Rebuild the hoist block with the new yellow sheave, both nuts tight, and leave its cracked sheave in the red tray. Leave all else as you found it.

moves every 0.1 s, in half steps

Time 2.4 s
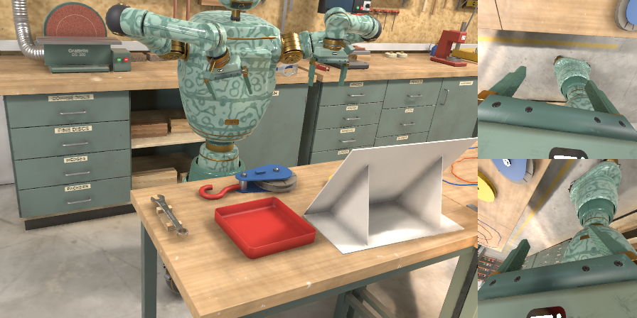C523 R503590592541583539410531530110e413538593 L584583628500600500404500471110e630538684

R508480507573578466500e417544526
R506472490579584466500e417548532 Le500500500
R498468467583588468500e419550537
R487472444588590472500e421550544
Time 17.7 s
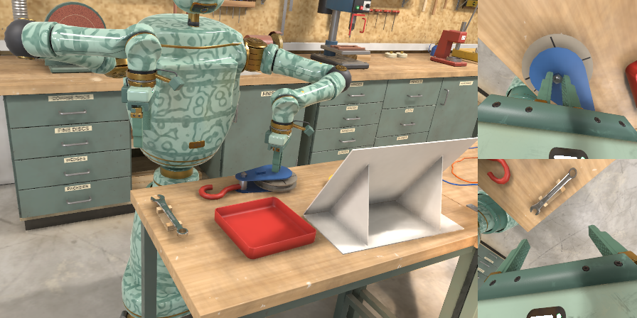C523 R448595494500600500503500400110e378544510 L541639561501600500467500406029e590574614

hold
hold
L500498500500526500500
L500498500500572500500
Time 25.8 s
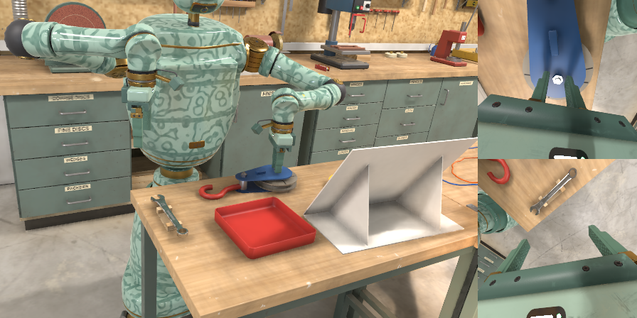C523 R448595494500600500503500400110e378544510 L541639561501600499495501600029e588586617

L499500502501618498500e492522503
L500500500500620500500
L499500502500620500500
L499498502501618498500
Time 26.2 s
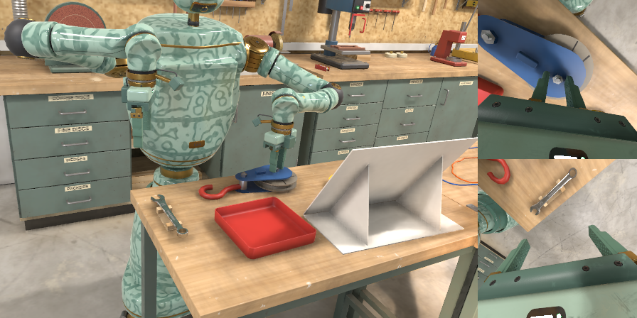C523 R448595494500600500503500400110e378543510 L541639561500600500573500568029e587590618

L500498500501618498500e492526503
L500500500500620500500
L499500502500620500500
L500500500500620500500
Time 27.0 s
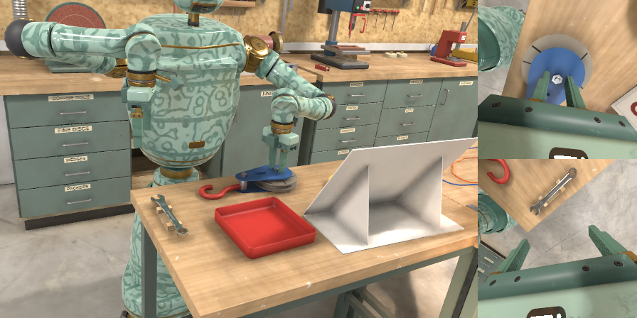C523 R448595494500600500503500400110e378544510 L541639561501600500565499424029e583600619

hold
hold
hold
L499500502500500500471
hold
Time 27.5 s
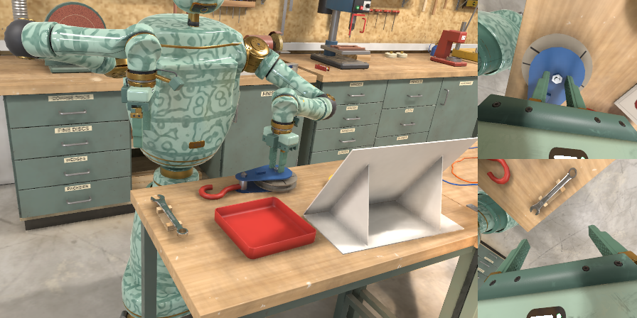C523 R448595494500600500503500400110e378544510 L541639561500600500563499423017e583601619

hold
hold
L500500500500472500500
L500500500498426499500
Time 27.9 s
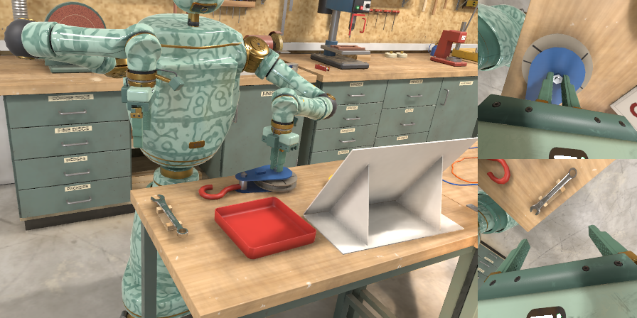C523 R448595494500600500503500400110e378544510 L541639561500600500574499433016e583600619

L500500500498394499500e510480497
L500500500500384500500
L500500500499382502500
L500500500497380501500
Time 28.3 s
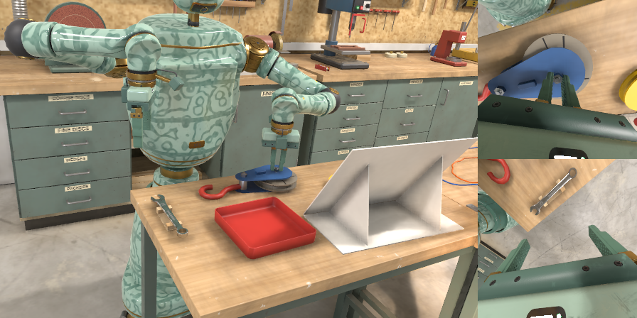C523 R448595494500600500503500400110e378544510 L541639561501600499599500511016e586595618

L499500502500380500500e508482497
L497500501500380500500
L497500501499382502500
L497500501499382502500
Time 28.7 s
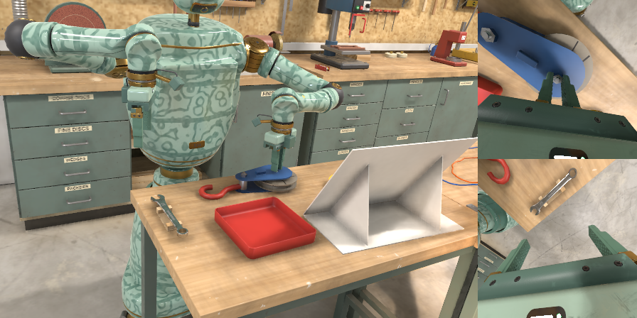C523 R449595494500600500503500400110e378544510 L541639561501600499556500583016e587590617

L497500501499382502500
L497500501499380502500
L498500499499380502500e503484497
L498500499499382502500
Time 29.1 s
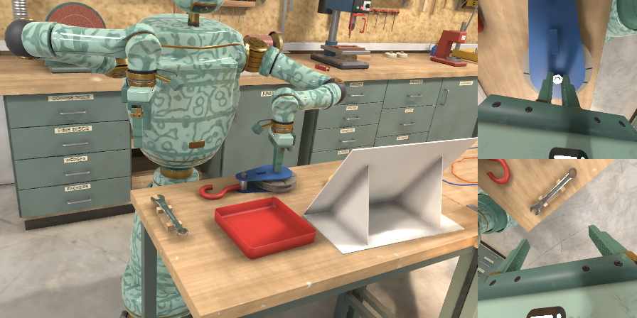C523 R448595494500600500503500400110e378544510 L541639561501600500472501596016e589586617

L498500499499382502500
L498500499499380502500
L498500499499380502500
L498500499499382502500
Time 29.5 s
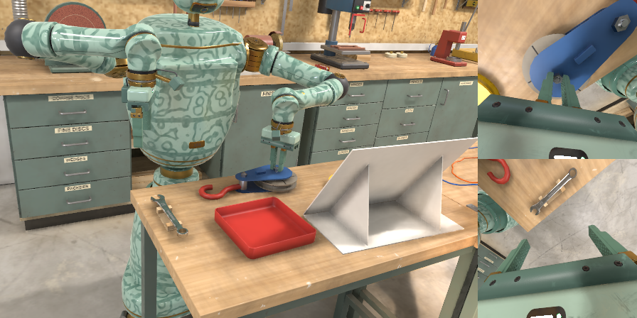C523 R448595494500600500503500400110e378544510 L541639561501600500409501540016e589581616

L498500499499382502500e501488496
L498500499497380501500
L498500499497380501500
L498500499499382502500
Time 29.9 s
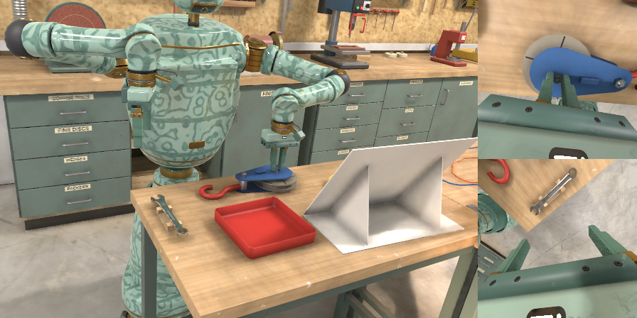C523 R448595494500600500503500400110e378544510 L541639561501600499410501456016e590578615

L498500499499382502500
L498500499499380502500
L498500499499406502500
L498500499500454500500
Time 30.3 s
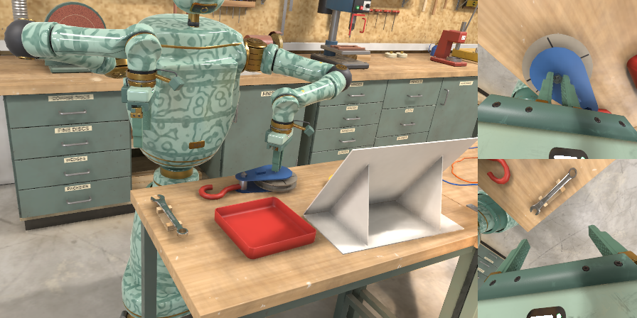C523 R448595494500600500503500400110e378544510 L541639561501600500463500407016e590574614

L498500499500488500500
hold
hold
L498500499497502501513
hold
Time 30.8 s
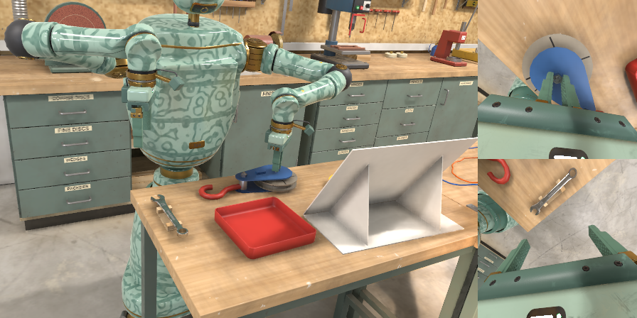C523 R448595494500600500503500400110e378544510 L541639561501600499465500406025e590573614

L498500499500500500500
L499498502
L499498502500526500500e499510504
L499500502500574500500
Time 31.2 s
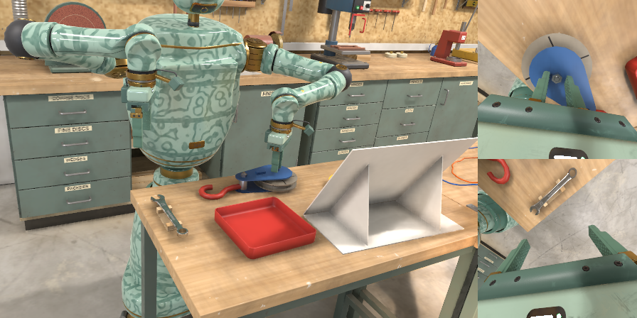C523 R448595494500600500503500400110e378544510 L541639561501600499463500407029e590574614

L500500500500608500500
L500500500501618498500
L502498501501618498500
L499498502500620500500
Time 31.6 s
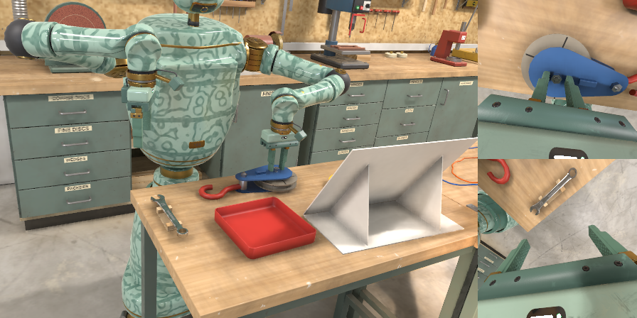C523 R448595494500600500503500400110e378543510 L541639561501600500405501468029e590577615

L500500500500620500500e498524506
L500500500500620500500
L500500500501618498500
L500498500499618497500
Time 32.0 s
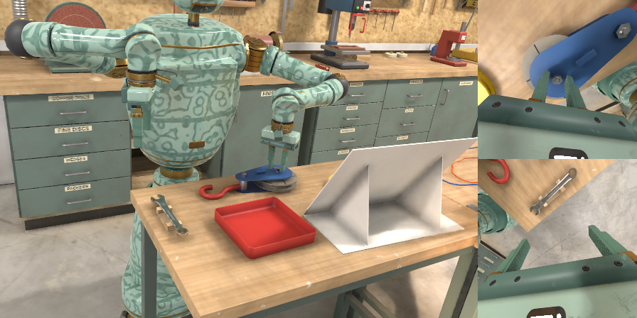C523 R448595494500600500503500400110e378544510 L541639561501600500415501552029e589582616

L499500502500620500500
L499500502500620500500e495524507
L501500503501620498500
L500500500501618498500
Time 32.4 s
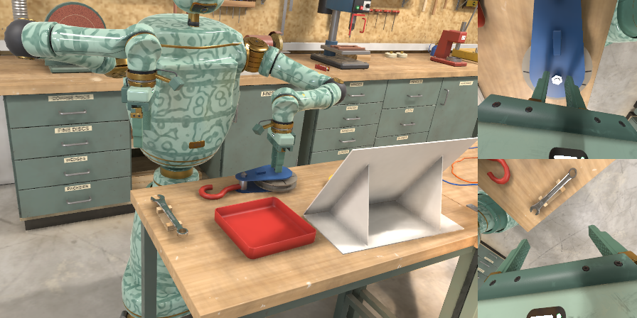C523 R448595494500600500503500400110e378544510 L541639561501600500485500599029e588586617

L500500500500618500500
L500500500500620500500e493526506
L499498502498620499500
L499498502499620497500
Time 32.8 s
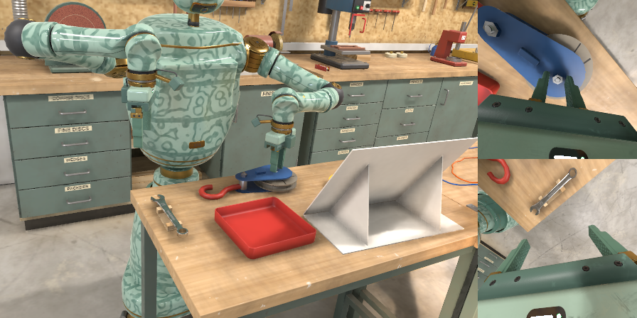C523 R448595494500600500503500400110e378544510 L541639561500600499566500575029e587591618

L500500500501618498500
L500500500501618498500e490526503
L500500500500620500500
L499500502500620500500
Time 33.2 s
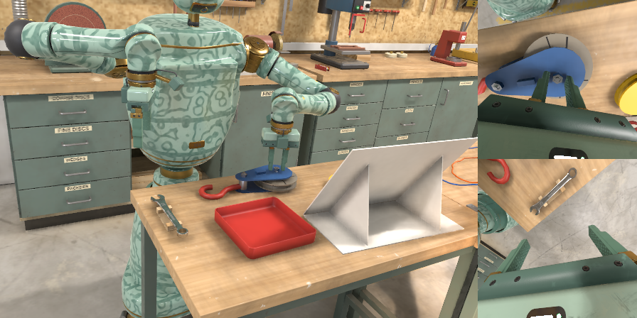C523 R448595494500600500503500400110e378544510 L541639561501600499600499497029e585595618

L500498500501618498500
L500498500501618498500e486528503
L500500500500594500500
L499500502500548500500
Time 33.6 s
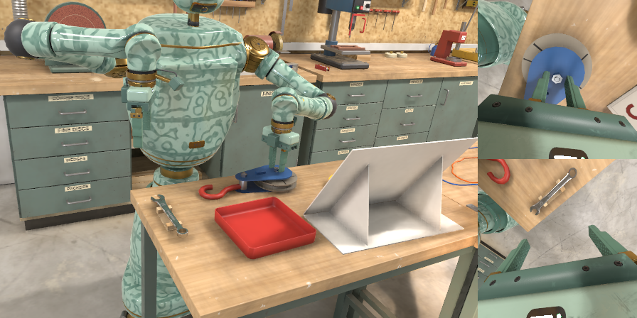C523 R448595494500600500503500400110e378543510 L541639561500600499567499426029e583600619

L499500502
hold
hold
L500500500500500500471
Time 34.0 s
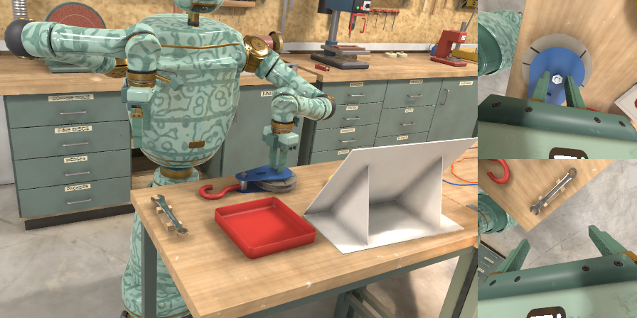C523 R448595494500600500503500400110e378543510 L541639561501600499563499422029e583601619

hold
hold
hold
L500498500500472500500
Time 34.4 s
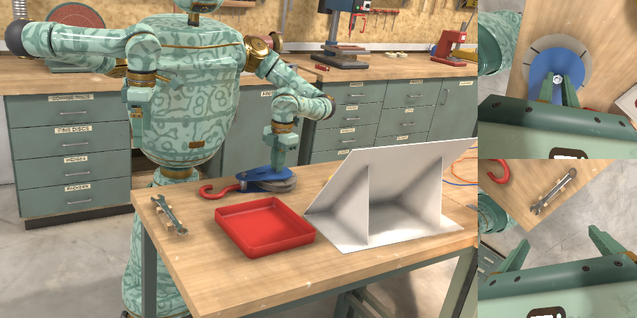C523 R448595494500600500503500400110e378543510 L541639561501600499564499423016e583601619

L500498500500426500500
L500498500500394500500
L499498502499384502500e511478498
L499498502499382502500
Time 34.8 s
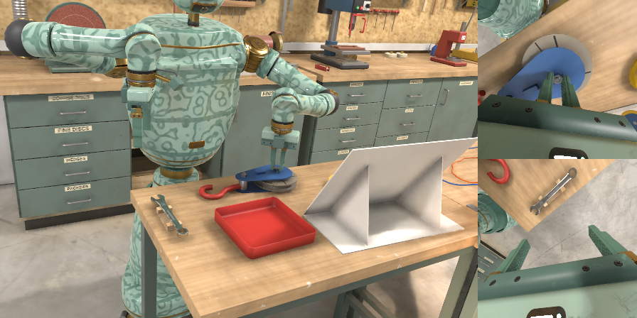C523 R448595494500600500503500400110e378544510 L541639561500600499599499488016e585596618

L499498502500380500500
L497498501500380500500
L497498501499380502500e507480498
L497498501499382502500
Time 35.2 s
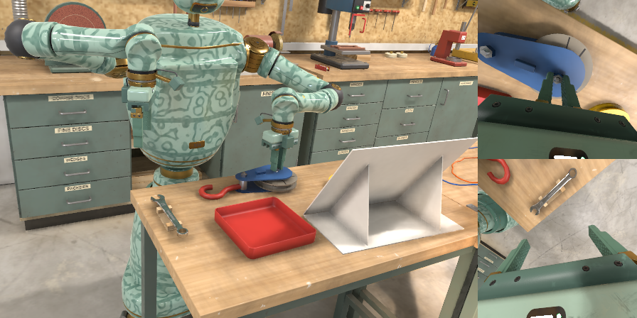C523 R449595494500600500503500400110e378544510 L541639561501600500580500561016e587591618

L497498501499382502500
L497498501499382502500
L497498501499380502500
L497498501499380502500e503484497
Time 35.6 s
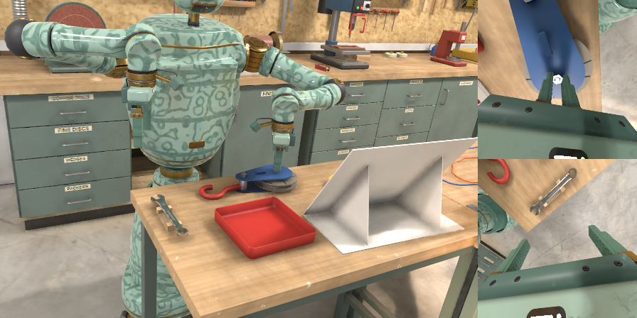C523 R449595494500600500503500400110e378544510 L541639561501600500494500600016e588586617

L497498501499380502500
L497498501499382502500
L497498501500382500500
L498498499500380500500
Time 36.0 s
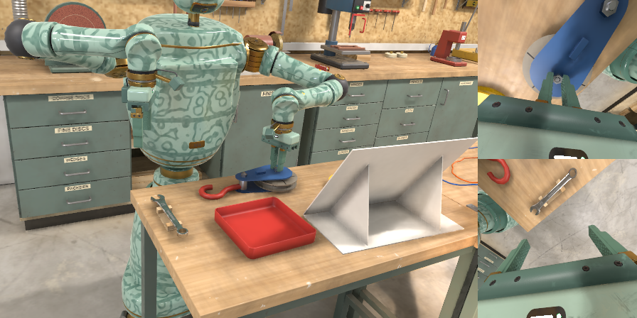C523 R449595494500600500503500400110e378544510 L541639561501600500420501560016e589582616

L498498499499380502500
L498498499497382501500e503488499
L498498499497382501500
L498498499499380502500
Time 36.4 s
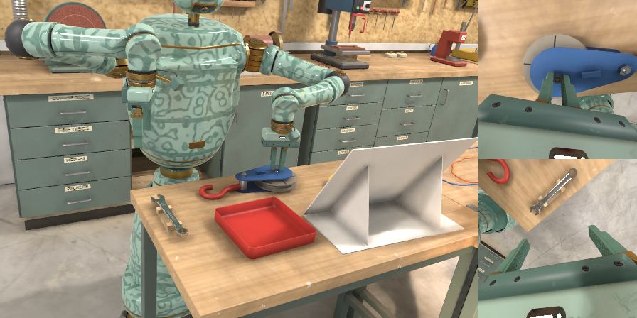C523 R449595494500600500503500400110e378544510 L541639561501600500401501488016e590579615

L498498499499380502500
L498498499499380502500
L498498499499382502500
L498498499499408502500
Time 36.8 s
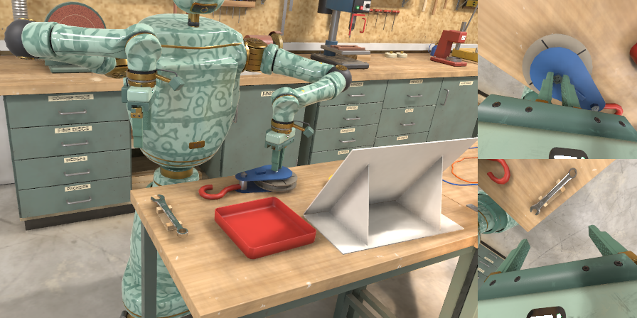C523 R448595494500600500503500400110e378544510 L541638561501600500453500412016e590574614

L497498501498454499500
L497498501498486499500
hold
hold
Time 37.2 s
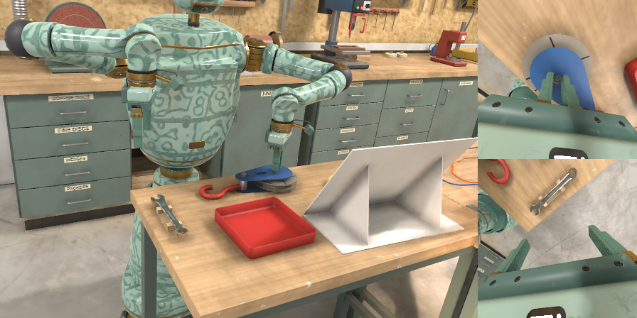C523 R449595494500600500503500400110e378544510 L541638561501600499465500406016e590573614

L497498501500502500514
hold
hold
L500500500
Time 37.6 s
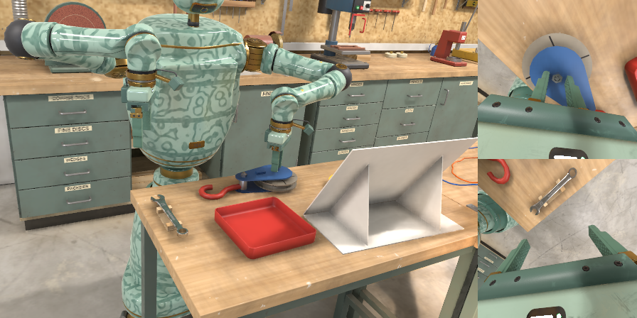C523 R448595494500600500503500400110e378544510 L541638561501600499464500407030e590573614

L500500500500526500500
L500500500500572500500e500518506
L499500502500608500500
L499500502500618500500
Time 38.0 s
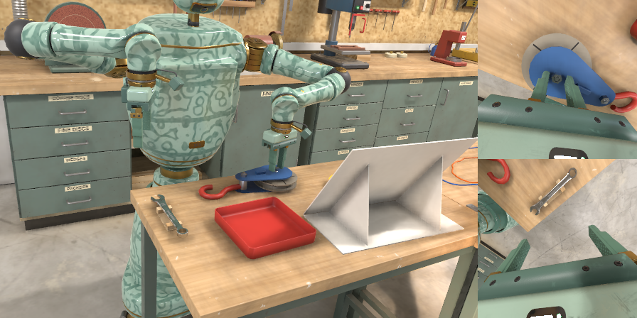C523 R448595494500600500503500400110e378544510 L541638561501600499427500432030e590576615

L500498500501620498500
L500498500501620498500
L500500500500620500500
L502500501500618500500e497524507
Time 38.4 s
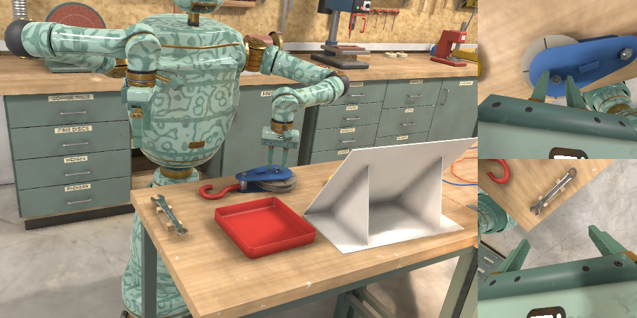C523 R448595494500600500503500400110e378544510 L541638561500600499403500523030e590579615

L502500501501618498500
L499500502501620498500
L499500502501620498500
L500498500500620500500
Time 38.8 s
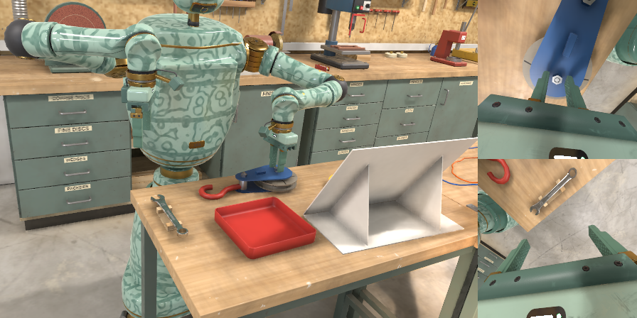C523 R448595494500600500503500400110e378544510 L541638561501600500455501589030e589583616

L500500500500620500500e494526504
L500500500498618499500
L499500502499618497500
L499498502501620498500
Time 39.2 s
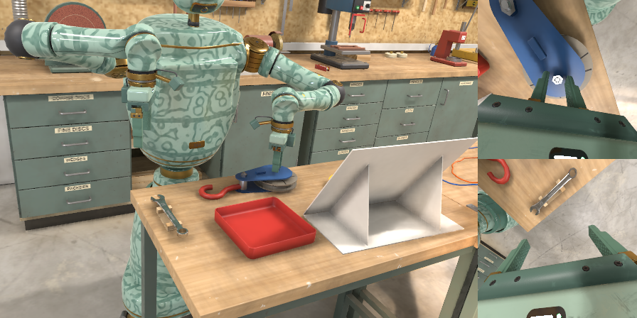C523 R448595494500600500503500400110e378544510 L541638561501600499539500592030e588588617

L500498500501620498500
L500500500500620500500e492526505
L499500502500618500500
L499500502501618498500
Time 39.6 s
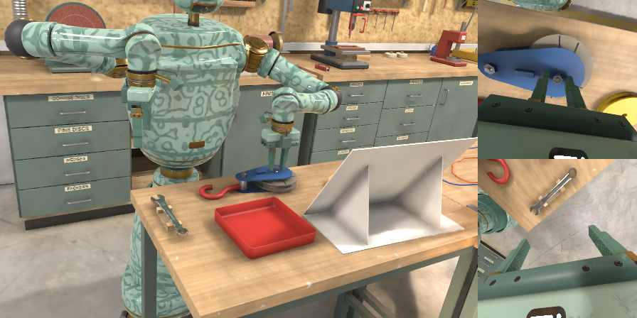C523 R448595494500600500503500400110e378544510 L541638561500600499596500529030e586592618

L500498500501620498500e489526502
L500500500500620500500
L500500500500618500500
L500500500501618498500
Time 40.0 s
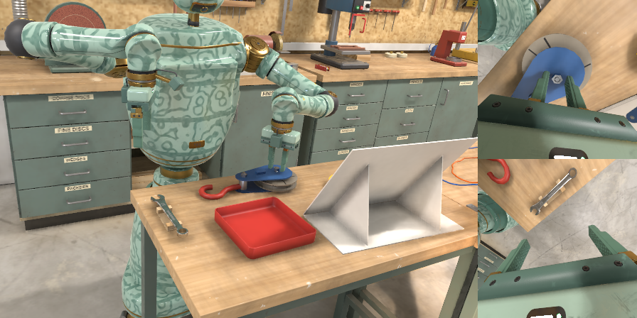C523 R448595494500600500503500400110e378543510 L541638561501600499584499446030e584598619

L499500502501594498500
L499500502500548500500
hold
L500498500
hold
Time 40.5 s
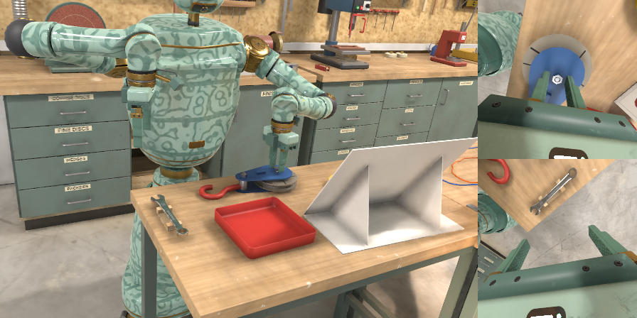C523 R448595494500600500503500400110e378543510 L541638561501600499562499422030e583600619

L500498500500498500470
hold
L499500502500500500500
hold
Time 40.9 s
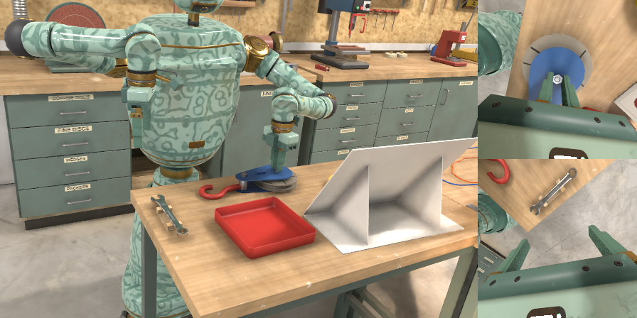C523 R448595494500600500503500400110e378543510 L541638561501600499563499422016e583600619

L499500502500476500500e500502500
L499500502500430500500
L499500502500398500500
L499500502499386502500
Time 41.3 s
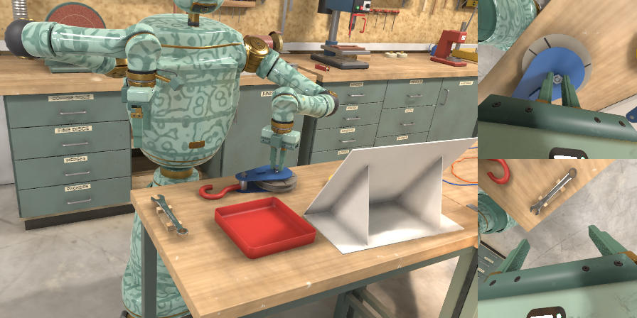C523 R448595494500600500503500400110e378544510 L541638561501600500589499455016e584597618

L499500502499384502500e509480499
L499500502500384500500
L497500501500386500500
L497500501499386502500
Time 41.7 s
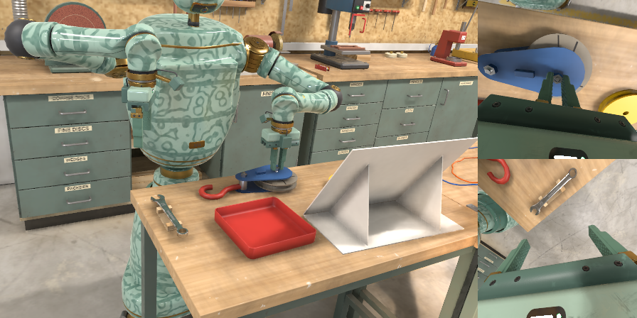C523 R449595494500600500503500400110e378544510 L541638561501600499589499546016e587592618

L497500501499386502500
L497500501499384502500e505484498
L497500501500384500500
L497500501499386502500
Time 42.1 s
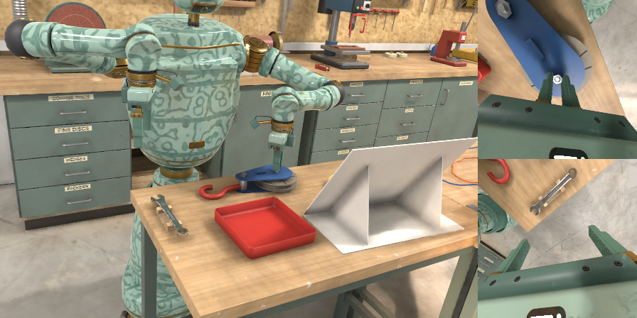C523 R449595494500600500503500400110e378544510 L541638561501600499524500597016e588588617

L497500501499386502500
L497500501499386502500
L497500501499386502500
L497500501499384502500e501486496
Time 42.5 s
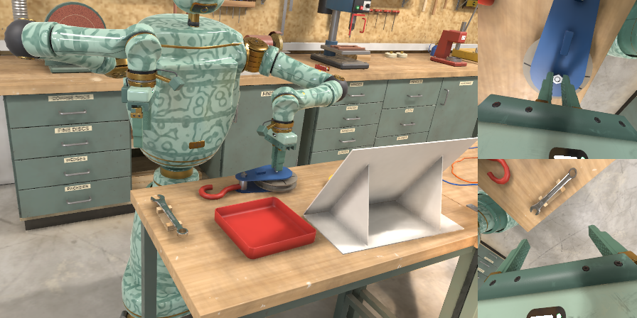C523 R448595494500600500503500400110e378544510 L541638561501600499444501583016e589583616

L497500501499384502500
L497500501499386502500
L497500501499386502500
L497500501499386502500
